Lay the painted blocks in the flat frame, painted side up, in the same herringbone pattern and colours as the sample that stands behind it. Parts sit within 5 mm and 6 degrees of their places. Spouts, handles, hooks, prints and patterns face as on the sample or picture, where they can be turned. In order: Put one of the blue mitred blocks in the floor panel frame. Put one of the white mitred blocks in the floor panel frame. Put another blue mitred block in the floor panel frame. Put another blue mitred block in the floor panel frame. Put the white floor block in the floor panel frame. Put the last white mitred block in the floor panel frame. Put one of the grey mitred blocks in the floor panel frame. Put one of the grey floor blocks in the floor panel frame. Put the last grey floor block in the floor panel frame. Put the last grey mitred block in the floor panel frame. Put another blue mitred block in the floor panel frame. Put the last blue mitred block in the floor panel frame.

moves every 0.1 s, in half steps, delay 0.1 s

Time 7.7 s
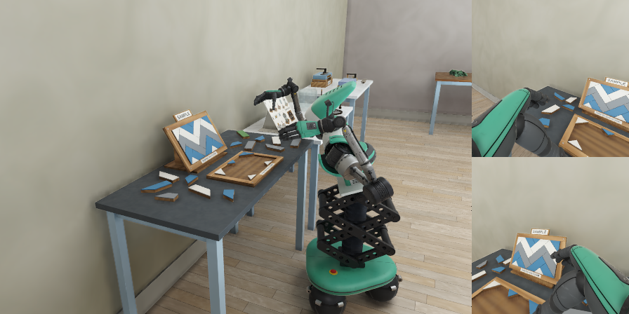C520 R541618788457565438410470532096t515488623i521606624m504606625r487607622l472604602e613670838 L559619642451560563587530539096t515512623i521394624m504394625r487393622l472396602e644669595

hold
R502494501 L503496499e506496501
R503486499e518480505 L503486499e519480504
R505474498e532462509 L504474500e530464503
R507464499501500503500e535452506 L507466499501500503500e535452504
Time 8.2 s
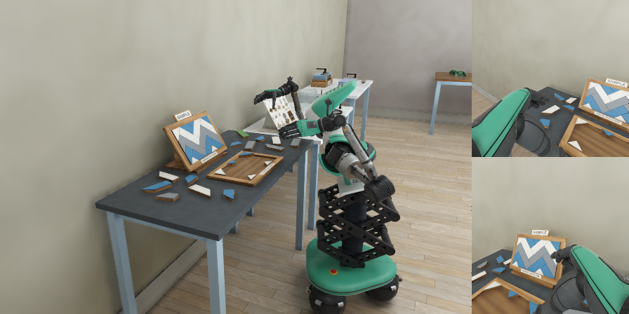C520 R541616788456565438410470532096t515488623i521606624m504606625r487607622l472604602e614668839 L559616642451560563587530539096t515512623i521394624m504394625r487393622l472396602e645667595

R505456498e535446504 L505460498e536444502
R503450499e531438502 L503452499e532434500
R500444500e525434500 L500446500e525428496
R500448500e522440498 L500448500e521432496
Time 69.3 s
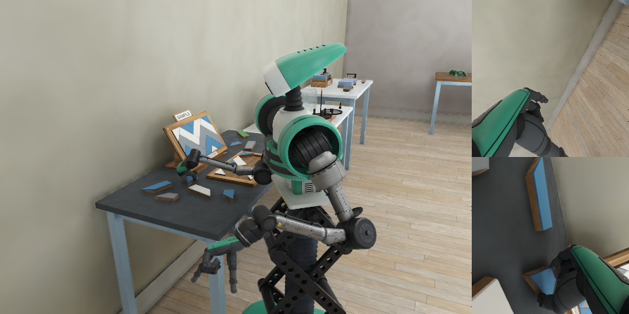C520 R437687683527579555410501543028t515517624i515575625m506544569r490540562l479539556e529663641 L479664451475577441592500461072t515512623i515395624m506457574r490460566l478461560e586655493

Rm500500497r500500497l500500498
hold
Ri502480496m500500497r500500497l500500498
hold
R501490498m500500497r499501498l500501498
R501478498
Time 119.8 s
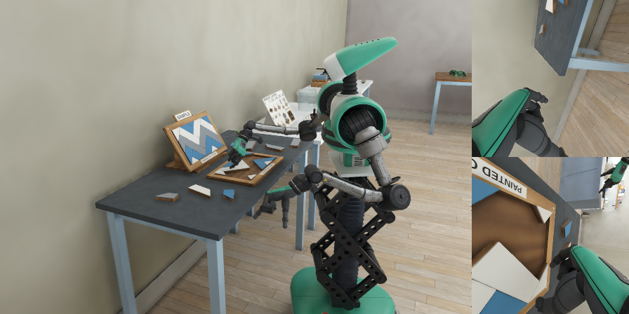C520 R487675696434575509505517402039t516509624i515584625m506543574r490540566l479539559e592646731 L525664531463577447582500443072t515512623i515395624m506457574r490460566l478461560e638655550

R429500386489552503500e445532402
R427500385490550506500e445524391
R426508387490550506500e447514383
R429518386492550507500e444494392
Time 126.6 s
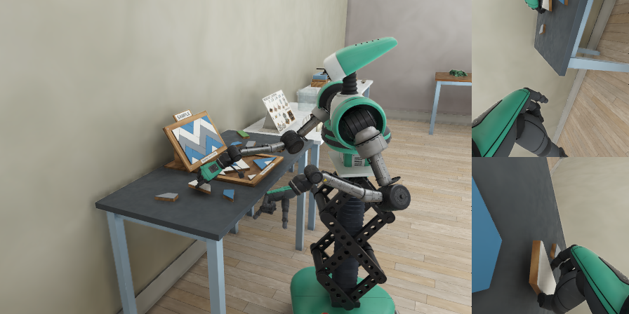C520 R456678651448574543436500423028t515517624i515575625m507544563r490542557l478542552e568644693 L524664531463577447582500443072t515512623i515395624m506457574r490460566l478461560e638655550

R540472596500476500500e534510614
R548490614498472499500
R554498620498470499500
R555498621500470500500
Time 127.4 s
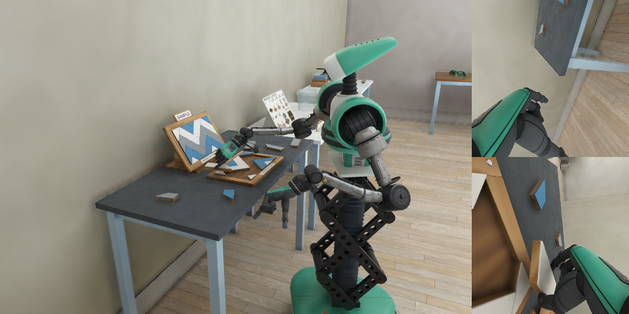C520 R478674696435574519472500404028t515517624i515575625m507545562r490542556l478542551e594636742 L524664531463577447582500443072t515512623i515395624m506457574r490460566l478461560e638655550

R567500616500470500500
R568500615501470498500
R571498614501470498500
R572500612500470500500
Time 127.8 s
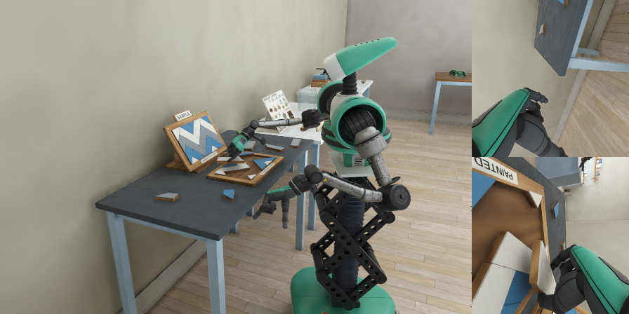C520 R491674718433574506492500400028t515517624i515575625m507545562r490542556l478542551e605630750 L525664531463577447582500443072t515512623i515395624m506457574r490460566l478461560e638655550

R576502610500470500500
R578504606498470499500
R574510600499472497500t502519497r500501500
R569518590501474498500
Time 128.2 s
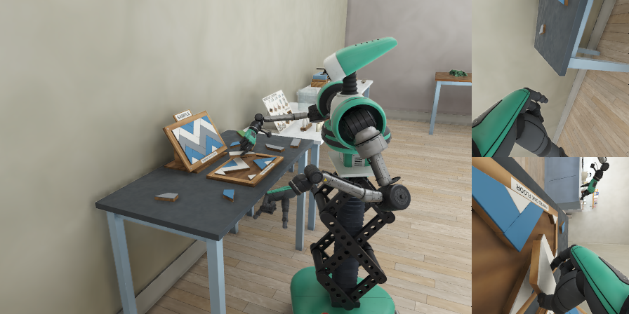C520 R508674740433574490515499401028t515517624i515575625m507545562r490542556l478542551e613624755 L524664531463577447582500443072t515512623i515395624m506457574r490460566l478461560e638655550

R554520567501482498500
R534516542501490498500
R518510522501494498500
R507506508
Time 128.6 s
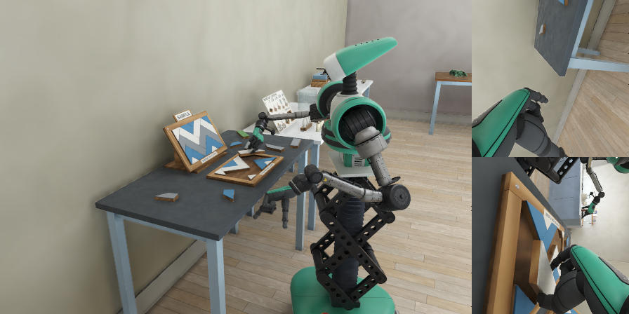C520 R520678754436574480529499404029t516516624i515575625m507545562r490543556l478542551e614623756 L524664531463577447582500443072t515512623i515395624m506457574r490460566l478461560e638655550

hold
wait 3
R500498500
hold
hold
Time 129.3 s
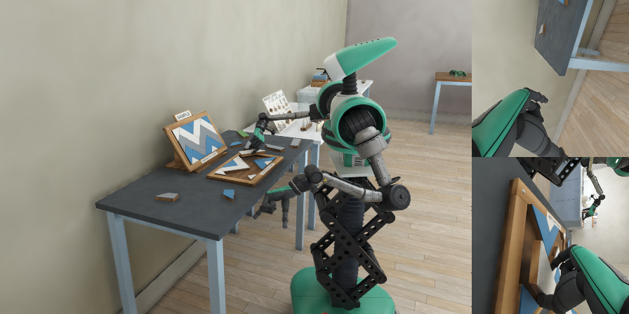C520 R520678755436574480530499405029t516516624i515575625m507545562r490543556l478542551e614623756 L524664531463577447582500443072t515512623i515395624m506457574r490460566l478461560e638655550

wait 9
R500500500
R500506500501500503500
R501510498
R501514498501500503500
R500516500503500502500e500500500
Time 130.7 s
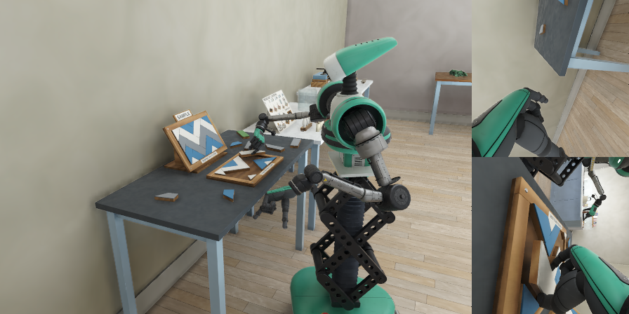C520 R520680755435574480530500405029t516516624i515575625m507545562r490543556l478542551e614624755 L524664531463577447582500443072t515512623i515395624m506457574r490460566l478461560e638655550

R501516498511500504500e510490506
R500512496521500507500
R501508494526500508500
R500502496524500507500
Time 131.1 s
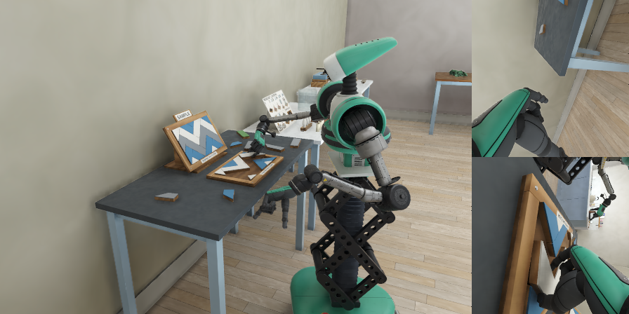C520 R520683755433573488530512405029t515516624i515575625m507545562r490543556l478542551e618621757 L524664531463577447582500443072t515512623i515395624m506457574r490460566l478461560e638655550

R499500497516500504500
hold
hold
hold
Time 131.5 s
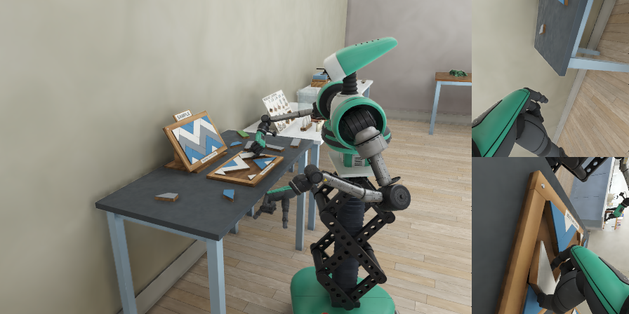C520 R520683754431572495529522407029t516516624i515575625m507545562r490543556l478542551e620619758 L525664531463577447582500443072t515512623i515395624m506457574r490460566l478461560e638655550

hold
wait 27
Rt500519496
hold
hold
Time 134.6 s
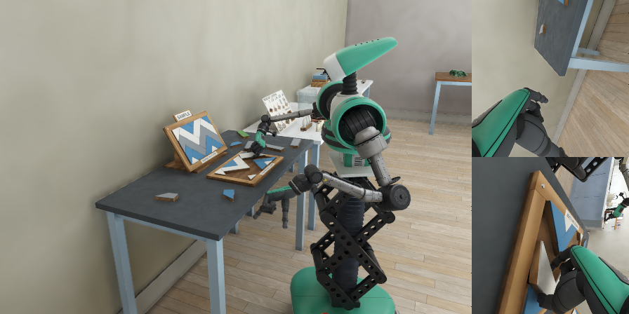C520 R520683754431572495529521407029t515516624i515575625m507545562r490543556l478542551e620619758 L524664531463577447582500443072t515512623i515395624m506457574r490460566l478461560e638655550

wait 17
Rt502519496
hold
hold
hold
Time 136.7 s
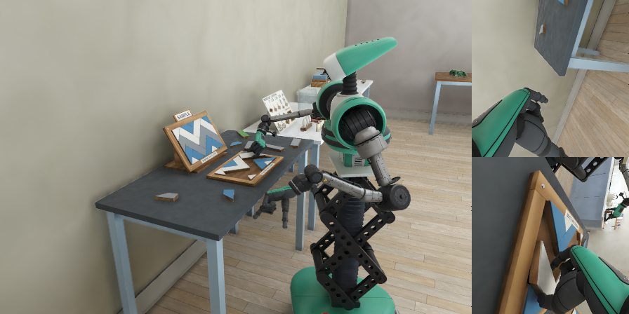C520 R520683754431572495529521407029t515517624i515575625m507545562r490543556l478542551e620619758 L524664531463577447582500443072t515512623i515395624m506457574r490460566l478461560e638655550

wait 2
R500500500t501512498i501488498
R500502500t500502500i500498500
Rt500499500i500501500
Rt500499500i500501500
R499498506t500498500i500502500
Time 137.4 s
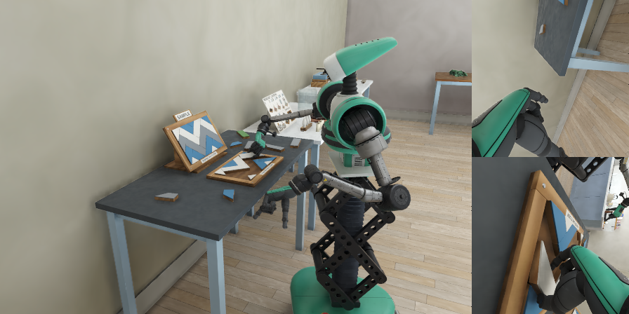C520 R520684754431572495529521407032t515515624i515577625m507545562r490543556l478542551e620619757 L524664531463577447582500443072t515512623i515395624m506457574r490460566l478461560e638655550

R497498510t500498500i500502500
R497500510t500495500i500506500m500499505r500498503l500499504
R497500510m500498507r500499503l500499503
R499498506i500504500m500499508r500498506l501498506
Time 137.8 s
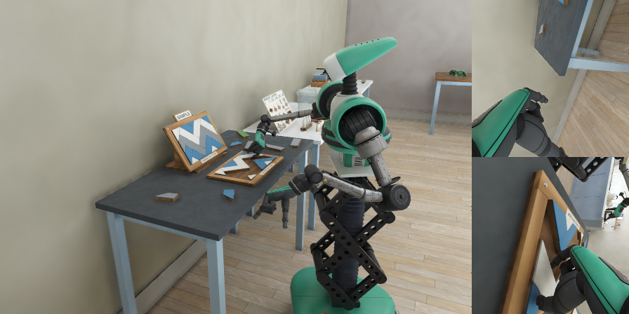C520 R519684757431572495529521407037t515511624i515582625m507544567r490542558l478541553e619620757 L524664531463577447582500443072t515512623i515395624m506457574r490460566l478461560e638655550

R499492502m500500506r500499504l501499503
R498482499m500500505l500500503
R497474501498502499500r500500502l500500502
R484464507496510500500r500500502
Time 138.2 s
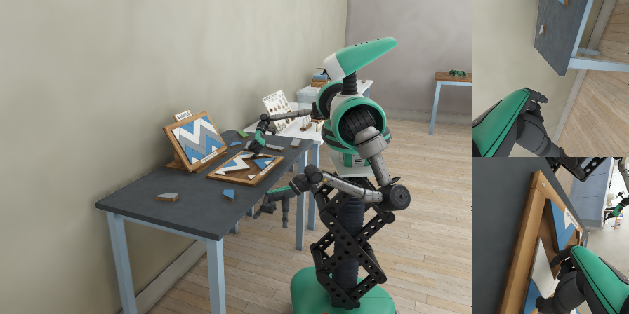C520 R519680757431572495529521406039t515509624i515584625m507543574r490541563l478540557e619619758 L524664531463577447582500443072t515512623i515395624m506457574r490460566l478461560e638655550

R469460519492520498500r500500502
R454474541486536497500r500500502l501500501
R450492559481550496500
R467506574479554497500
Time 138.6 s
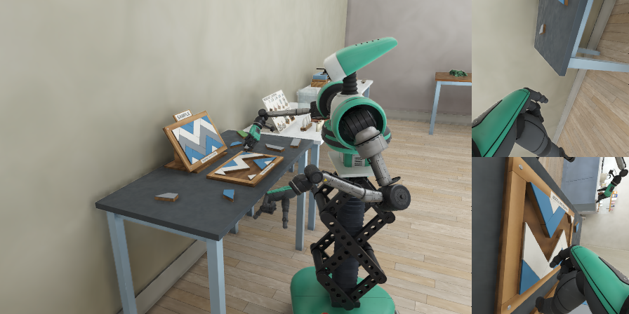C520 R510675765433574505504511401039t515509624i515584625m507543574r490541565l479539559e614621757 L524664531463577447582500443072t515512623i515395624m506457574r490460566l478461560e638655550

R492514578480552498500l500500501e499506497
R508516562486538501500r500499501
R511512541493524501500
R508508518497512501500
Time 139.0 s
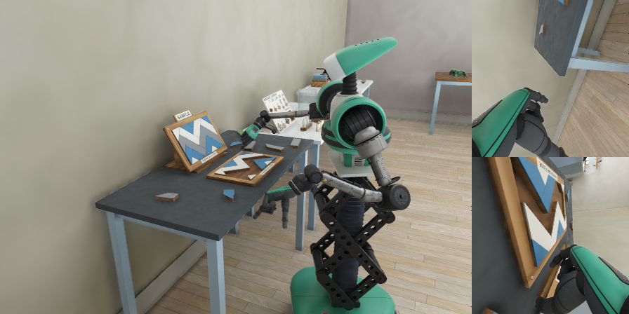C520 R510678779436575516476500403039t515509624i515584625m507543574r490540566l479539560e614622756 L525664531463577447582500443072t515512623i515395624m506457574r490460566l478461560e638655550

R502502505
hold
hold
hold
hold
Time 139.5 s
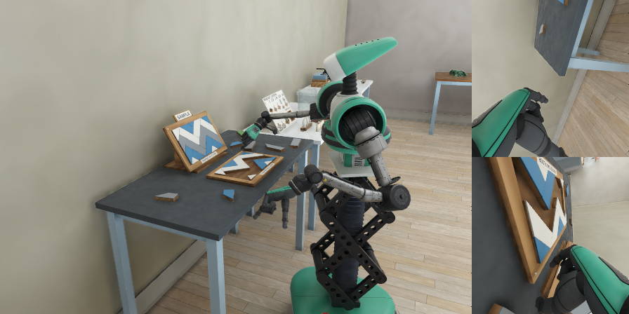C520 R511678780436575517474500403039t515509624i515584625m507543574r490540566l479539560e615622756 L524664531463577447582500443072t515512623i515395624m506457574r490460566l478461560e638655550

hold
R500500500 B502503493
B506508478
B511513462
B515518449
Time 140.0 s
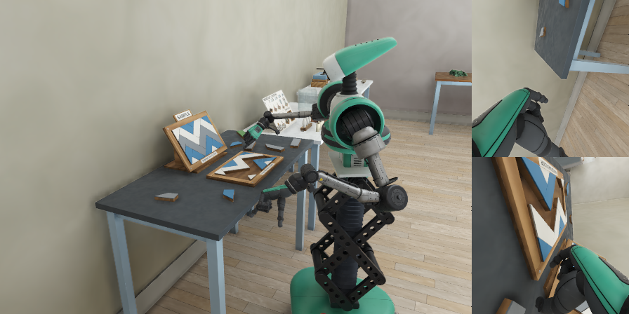C520 R516679783437575519470499405039t515509624i515584625m507543574r490540566l479539560e617622755 L519663534461576449580500440072t515512623i515395624m506457574r490460566l478461560e635655548

B518522440
B520523433
B520523432
B519522435
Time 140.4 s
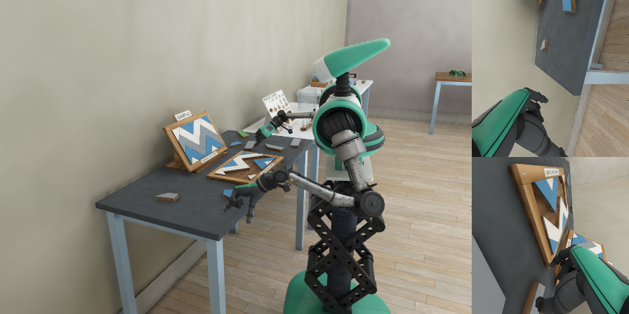C520 R539678792443575533450500413039t515509624i515584625m507543574r490540566l479539560e633622743 L489664548451577458565500424072t515512623i515395624m506457574r490460566l478461560e604655538

B517520442
B513517452
B509512466
B505506483
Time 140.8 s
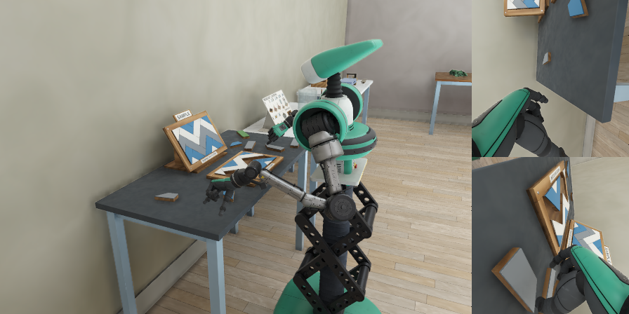C520 R556678796448575541438500421039t515509624i515584625m507543574r490540566l479539560e643622733 L471664562446577466553500415072t515512623i515395624m506457574r490460566l478461560e583655535

hold
hold
hold
hold
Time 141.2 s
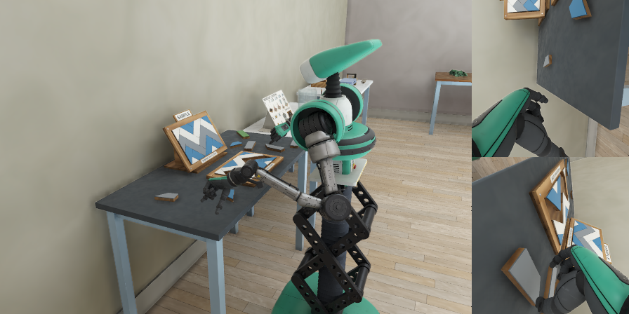C520 R557679796448575541438499422039t515509624i515584625m507543574r490540566l479539560e643622733 L470664563445577466553500415072t515512623i515395624m506457574r490460566l478461560e582655535

hold
hold
hold
hold
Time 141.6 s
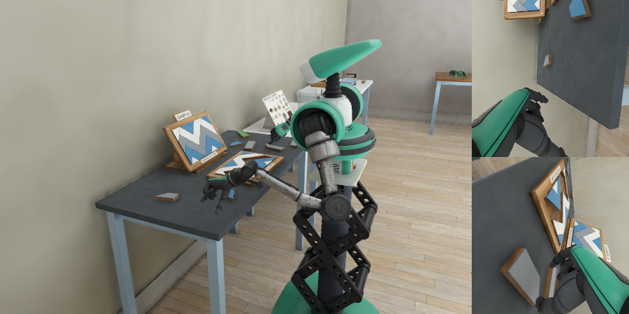C520 R557678796448575541438500422039t515509624i515584625m507543574r490540566l479539560e643622733 L470664563445577466553500415072t515512623i515395624m506457574r490460566l478461560e582655535

hold
hold
hold
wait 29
R504526500
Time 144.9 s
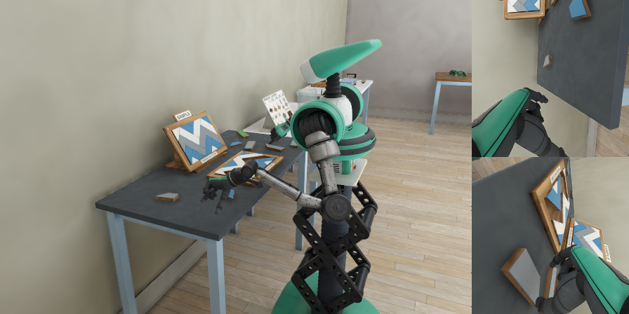C520 R557678796448575541438500422039t515509624i515584625m507543574r490540566l479539560e643622733 L470664563445577466553500415072t515512623i515395624m506457574r490460566l478461560e582655535

R509548500501502498500
R507542499
R504522500t500503500i500497500
R500512500t500508500i500492500
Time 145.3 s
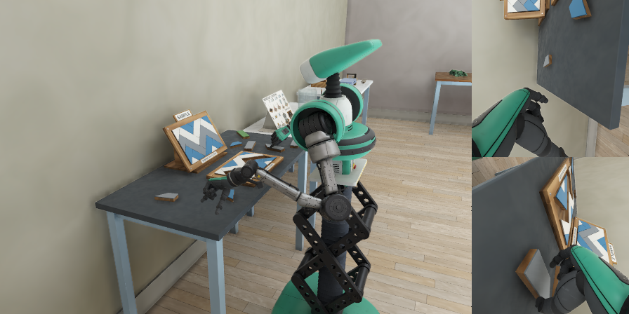C520 R559686796449575542437500422039t515509624i515584625m507543574r490540566l479539560e641626731 L470664563445577466553500415072t515512623i515395624m506457574r490460566l478461560e582655535

R500508500t500512500i500488500
R500504500t500511500i500489500
Rt500501500i500498500r500500499
Rt501507499i501491498m500500498r500500498l500500498
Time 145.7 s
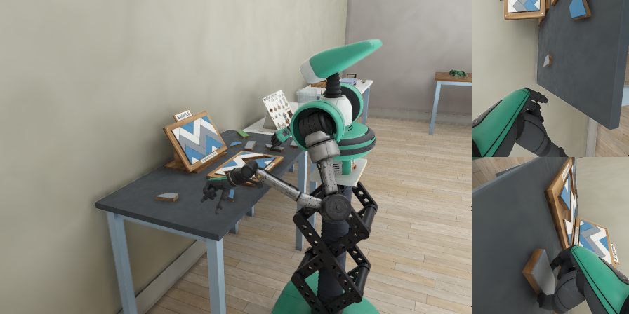C520 R559687796449575542437500422029t515516624i515576625m507543573r490540565l479539559e641627731 L470664563445577466553500415072t515512623i515395624m506457574r490460566l478461560e582655535

Rt501515497i502484496m500500497r500500497
Rt501517497i502483497m500500497r500500497l501500497
Rt501520496i502481496m500500497r500500497
Rm500500497r500500497l501501497
Rm500500497r500500497
Rm500500497r500500497l500500498
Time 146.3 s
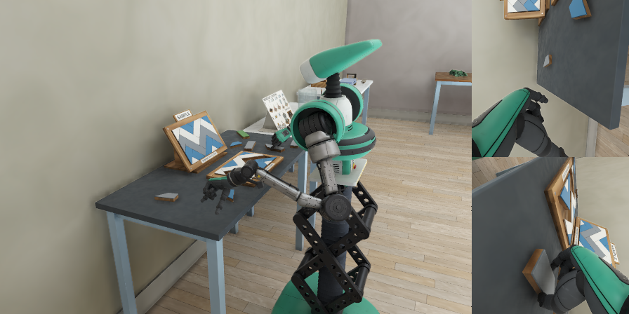C520 R559688796449575542437500422027t515517624i515576625m507543569r490540561l479540555e641627731 L470664563445577466553500415072t515512623i515395624m506457574r490460566l478461560e582655535

Rm500500497r500500497l500500498
hold
R500498500m500500497r500501498l500501498
R500490500
R500476500
R493460501m500501499r499501499l500501499
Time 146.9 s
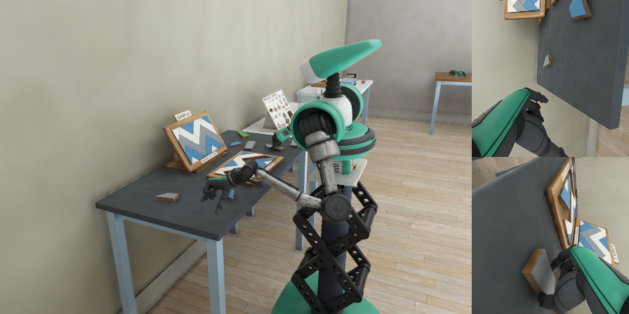C520 R559686796449575542437500422027t515517624i515576625m507543564r491540557l479541552e642626731 L470664563445577466553500415072t515512623i515395624m506457574r490460566l478461560e582655535

R483450502500504500500
R457448503499514502500
R429454503496524502500m500501499r500502499e485488510
R410472493496538502500e485490510
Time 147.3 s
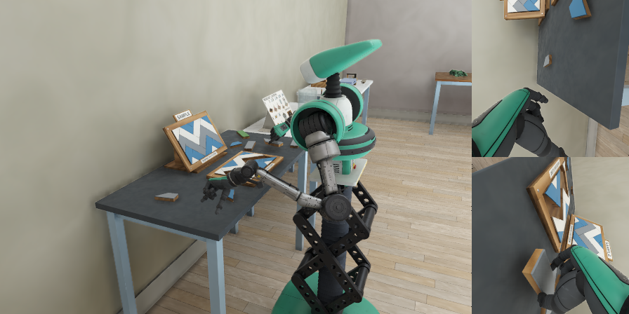C520 R554677797451575544433500426028t515517624i515576625m507544563r490541556l478542551e642623733 L470664563445577466553500415072t515512623i515395624m506457574r490460566l478461560e582655535

R407488482499550502500
R428496473501548503500
R453496469500540504500
R466500467500536504500e499496502
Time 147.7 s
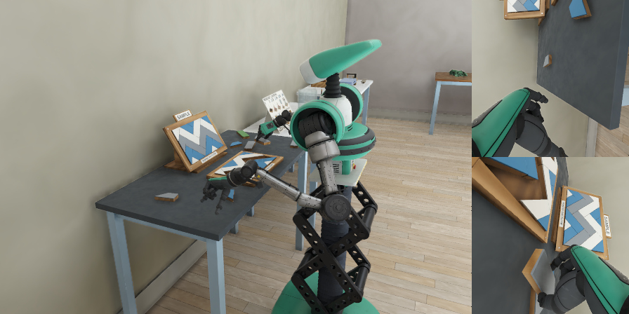C520 R536674795467576556413499451028t515517624i515576625m507545562r490543556l478542551e639620735 L470664563445577466553500415072t515512623i515395624m506457574r490460566l478461560e582655535

R471500465498536503500e497518494
R476500466498538503500
R481500469500540504500
R481498464502546505500
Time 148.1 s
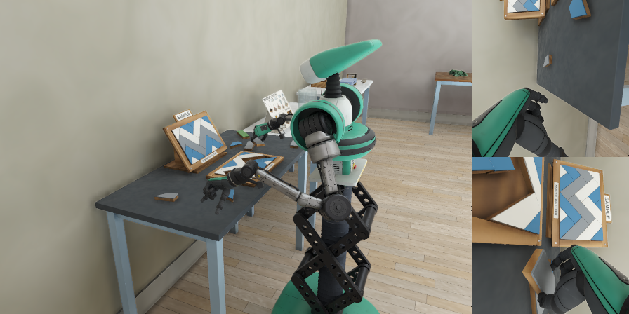C520 R531674788482576563403497476028t515517624i515576625m507545562r490543556l478542551e639623734 L470664563445577466553500415072t515512623i515395624m506457574r490460566l478461560e582655535

R485498457501554503500
R488498452501560503500
R489498450502562504500
R493500448502562504500
